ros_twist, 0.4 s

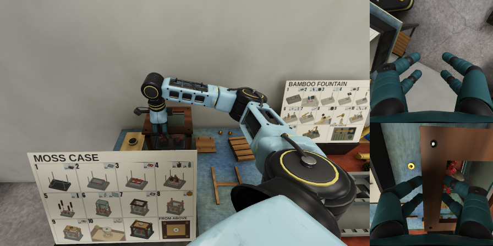R 501 -230 210, 4 -4 -100, 81 -58 5, 30, tips 18 -20 129, 19 27 130, -19 25 131, -19 -21 130. L 444 393 252, 1 0 -100, 10 100 0, 36, tips 19 26 131, 19 -26 131, -19 -26 131, -19 26 131. Base. Head -39 44. Camera 118 -51 653, 56 -45 -70, -62 -78 0

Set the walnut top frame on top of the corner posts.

right_twist: {linear: {x: 0.001, y: 0.002, z: -0.023}, angular: {x: 0.00, y: 0.00, z: 0.00}}
right_gripper: {position: 0.016}
right_thumb: {thumb_x: 0.000, thumb_y: 0.000, thumb_z: 0.000}
right_index: {index_x: 0.000, index_y: 0.000, index_z: 0.000}
right_middle: {middle_x: 0.000, middle_y: 0.000, middle_z: 0.000}
right_ring: {ring_x: 0.000, ring_y: 0.000, ring_z: 0.000}
left_twist: {linear: {x: 0.000, y: 0.000, z: 0.000}, angular: {x: 0.00, y: 0.00, z: 0.00}}
left_gripper: {position: 0.036}
left_thumb: {thumb_x: 0.000, thumb_y: 0.000, thumb_z: 0.000}
left_index: {index_x: 0.000, index_y: 0.000, index_z: 0.000}
left_middle: {middle_x: 0.000, middle_y: 0.000, middle_z: 0.000}
left_ring: {ring_x: 0.000, ring_y: 0.000, ring_z: 0.000}
cmd_vel: {linear: {x: 0.000, y: 0.000}, angular: {z: 0.000}}
head: {pan: 0.00, tilt: 0.00}
